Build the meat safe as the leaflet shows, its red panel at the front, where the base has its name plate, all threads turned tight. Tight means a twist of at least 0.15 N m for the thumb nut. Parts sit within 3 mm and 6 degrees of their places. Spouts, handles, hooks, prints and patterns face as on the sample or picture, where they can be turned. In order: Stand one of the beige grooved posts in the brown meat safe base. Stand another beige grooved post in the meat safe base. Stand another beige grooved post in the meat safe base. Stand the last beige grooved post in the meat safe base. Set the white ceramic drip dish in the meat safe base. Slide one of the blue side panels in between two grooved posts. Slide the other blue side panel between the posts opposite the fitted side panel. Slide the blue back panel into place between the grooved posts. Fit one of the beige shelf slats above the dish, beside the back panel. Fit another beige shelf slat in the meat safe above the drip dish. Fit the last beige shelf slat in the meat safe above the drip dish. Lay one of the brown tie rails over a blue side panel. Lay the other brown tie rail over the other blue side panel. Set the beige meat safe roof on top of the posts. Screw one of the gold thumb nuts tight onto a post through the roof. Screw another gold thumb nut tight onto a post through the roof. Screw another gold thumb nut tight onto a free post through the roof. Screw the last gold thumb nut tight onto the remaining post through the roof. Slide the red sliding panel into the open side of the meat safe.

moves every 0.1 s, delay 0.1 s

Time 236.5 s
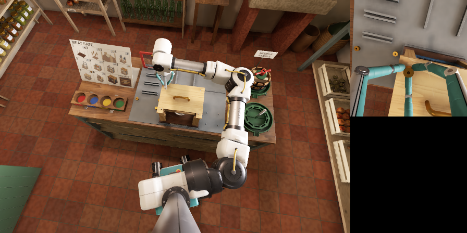C569 R484713383499600500590501457016t500485698i512507699m487507698e568649346

hold
hold
Ri488492495m514494495
R500499499
R500501499
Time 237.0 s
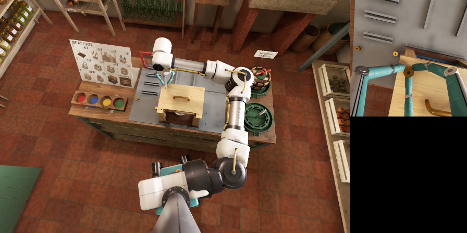C569 R484713383499600500590501457016t500485698i512507699m487508698e568648346

R500503499
R500504499
R499503499t500507498i487494495m512492495
R499502499
hold
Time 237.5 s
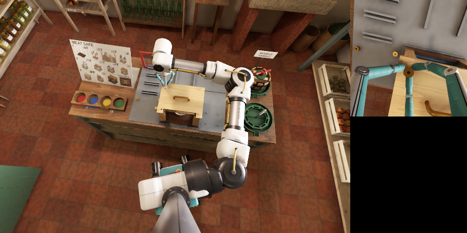C569 R484714383499600500590501457016t500485698i513506699m488508698e569649346

hold
R499499499500503500500i488496496m513491495
R499499499500522500500
R500499499500545500500
R500499499500563500500e503499499
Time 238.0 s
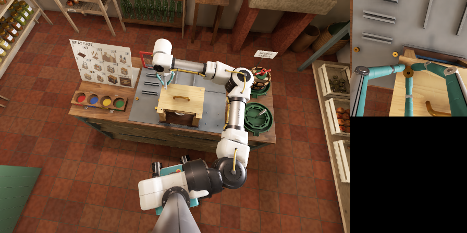C569 R484714383499600500588501452016t500486698i512506699m487508698e568649346

R500499499500571500500
R500499499499574501500i487497496m512491495
R500499499499575501500e501498500
R500499499500576501500
R500499498500576500500
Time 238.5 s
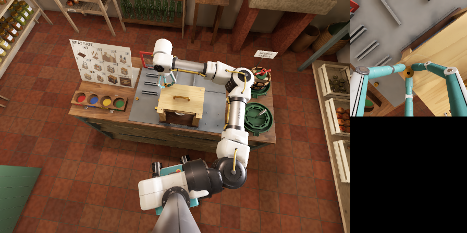C569 R484714383499600500526501403016t500486698i512506699m487508698e569649346

R499499498500576500500e500499500
R499499498499576500500
R499499498499576500500e499496500
R499499498499576500500m513489494
R499499498500576500500
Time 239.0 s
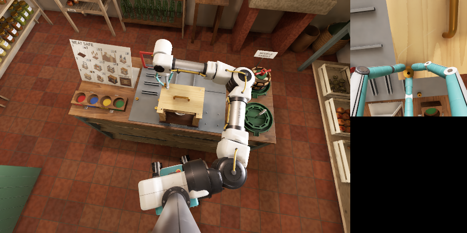C569 R485714383499600500423500436016t500486698i512507699m487508698e569648346

R499499499500576500500e500498500
R499499499500576500500
R499499499500576501500i487497495m513490495
R499499499500576501500e500497500
R499499499500576501500
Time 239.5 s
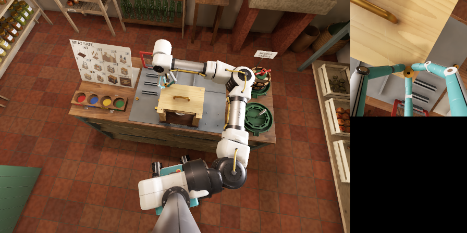C569 R484715383500600501405499532016t500486698i512507699m487508698e569647346

R499499499499576500500
R499499499499576500500e499496500
R499499499499576500500
R499499499500576500500
R499499499500576500500
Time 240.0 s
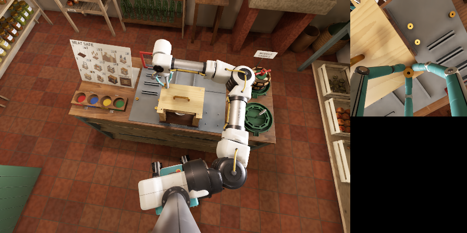C569 R484715383500600500479500598016t500486698i512507698m487508698e569646346

R499499500500576500500e500499500
R499499500500576501500
R500499500500576501500e500496500
R500499499500576501500i487498496m512491495
R500499499500573500500
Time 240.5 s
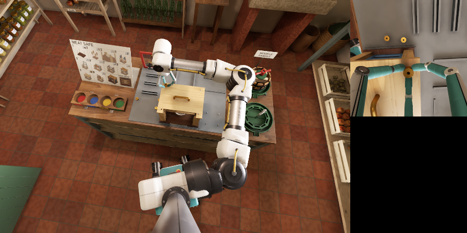C569 R484714383499600500566500575016t500486698i512507698m487508698e569645346

R500499499500554500500
hold
hold
hold
hold
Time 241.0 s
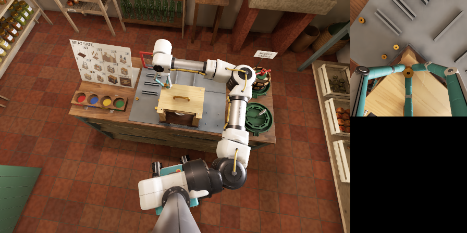C569 R484715383499600500600501509016t500486698i511507698m486508698e569645346

hold
R500498498500498500500t500505499i491498498m510493497
R501496498500493500500t500502499i497499499m503498499
R501496498500473500500t500499500i501500500m499500500e503497499
R500497498500452500500i501501500m499501500
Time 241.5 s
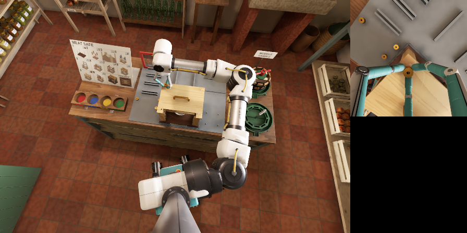C569 R484715383499600500599501512018t500484699i512507699m486507699e569645346

R500497498501436499500t500499500i501501500m499502500
R499498498501428499500t500499500i502501500m498502500
R499499499501425499500t500497500i503502500m497502500e498504501
R498499499500424500500
R498499499500423500500i502501500
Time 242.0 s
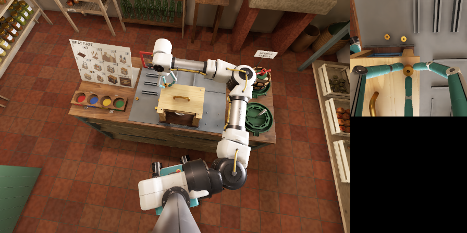C569 R485714383500600500563500577024t500481699i515509699m483510699e569645346

R498499499500423500500t500498500i503501500m499501500e500502500
R499499499501423500500i503501500m499501500
R499499499501424500500t500498500
R499499498501424499500i501501501m499500501
R499499498501423499500
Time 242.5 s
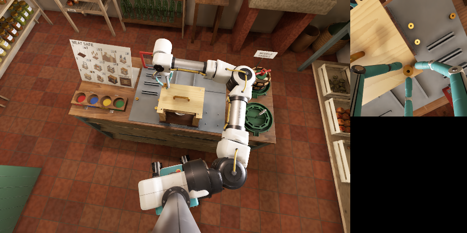C569 R484714383499600501456499590031t500478699i519511699m481511699e569646346

R498499498500423499500i501501500m499500500e500504500
R498498498500423499500
R499498498501423500500e501501500
R499499498501423500500
R500499498501424500500
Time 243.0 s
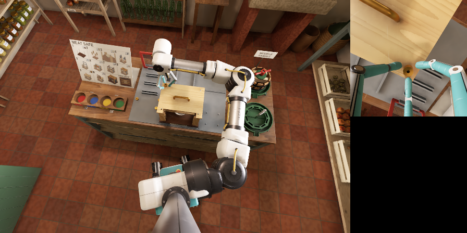C569 R484714383499600500400499507033t500478699i520512699m480511699e568647346

R500499498501424499500e501502500
R499499498501424499500
R499499498501423499500
R499499498500423499500e500503500
R500499498500423500500
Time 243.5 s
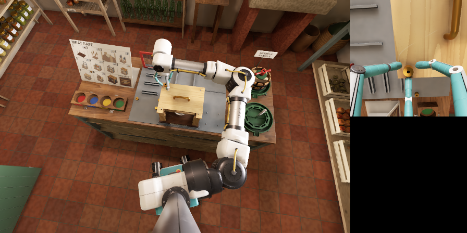C569 R484714383499600501435500424033t500478699i520512699m480511699e569648346

R500499499500423500500
R500499499501423500500e501503500
R500499499501423500500
R500498499501424500500
R500499499501424500500e501502500
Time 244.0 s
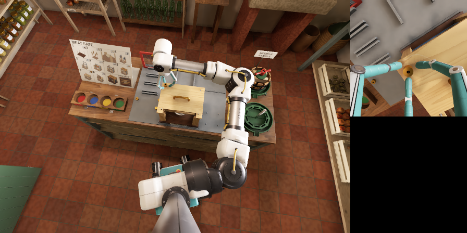C569 R484714383499600500543501410033t500478699i520512699m480511699e569649346

R500499499501427500500
R500499499501446500500
hold
hold
hold
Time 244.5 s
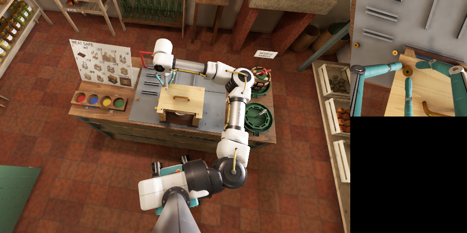C569 R485714383499600500593501464033t500478699i520512699m480511699e569650346

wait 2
Rt500501500i498499500m502499500
R498498498500501499500t500504500i496498500m504498500
R498498498500502499500
R498498499500504500500t500504500i496498500m504498500
R499499499500510500500t500504500i497498500m504498500
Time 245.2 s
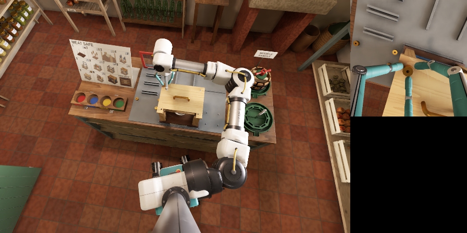C569 R484714383499600500594501465026t500481699i517510699m483509699e569650346

R499499499500520500500i497498500
R499499499500537500500i497498499m503498499e500499500
R499499498500554500500t500506498i491495497m509495497
R499499499499566500500i492496497m508495497e502496499
R500499498499571500500t500508497i490496496m509494496
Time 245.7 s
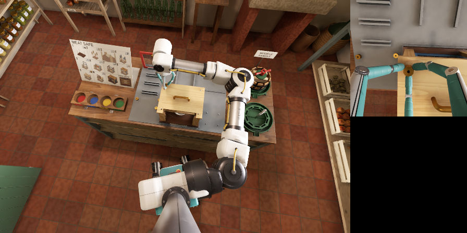C569 R484714383499600500577501436018t500484699i513507699m487508699e569649346

R499499498499574500500t500509497i488495496m510493496
R499499498499574500500t500510497i487495496m511492496
R499499498500575500500e500497500
R499499498500575500500
R499499499499575500500
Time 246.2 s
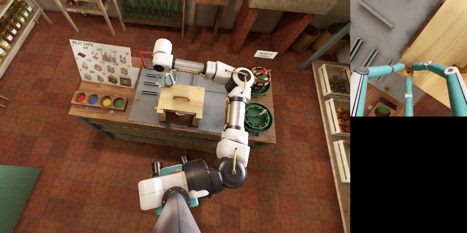C569 R484714383499600500489500401016t500485699i512506698m488507699e569649346

R499499499499574500500
R499499499499574500500e500499500
R498499499499574500500
R498499499500575500500
R499499499500575500500e500497500
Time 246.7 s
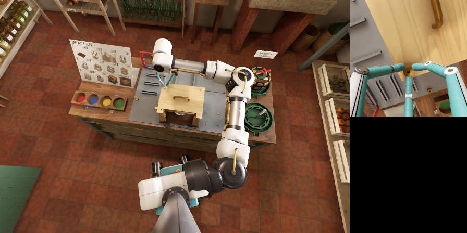C569 R484714383499600500415499448016t500485699i512507699m488507699e569648346

R499499499500575500500
R499499499499575501500
R499499500499575501500m511491495e503498499
R499499500499575501500
R499499500499574500500
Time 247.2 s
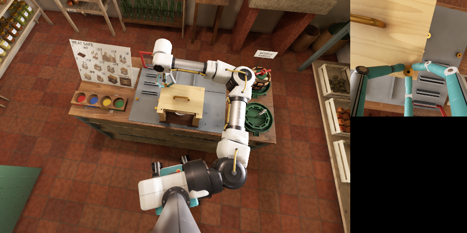C569 R484714383499600500416499554016t500485699i512507699m488507699e569647346

R499499499499574500500e502497499
R500499499500575500500i486495495m512492495
R500499499500575500500i488496496m511492496
R500499499500575500500e500497500
R500499499499575500500
